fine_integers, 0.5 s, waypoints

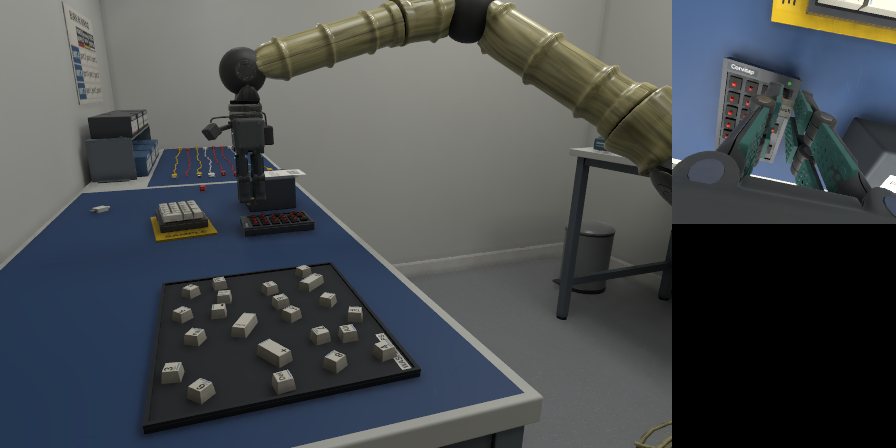R 848 -375 931, 0 0 -100, 31 -95 0, 15. Camera 652 521 1129, 3 -96 -28, -100 -3 -1
84831,-37518,93104,-30992,-4971,60,1470

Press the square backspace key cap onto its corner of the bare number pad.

84891,-37202,91552,-31017,-4816,45,0
